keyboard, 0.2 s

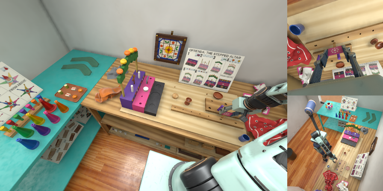R 535 626 347, 9 96 26, -95 1 30, 55. Base. Camera 751, 0 79 62, 100 0 0

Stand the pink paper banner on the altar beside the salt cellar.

> a32 r27 w10 q4 x4
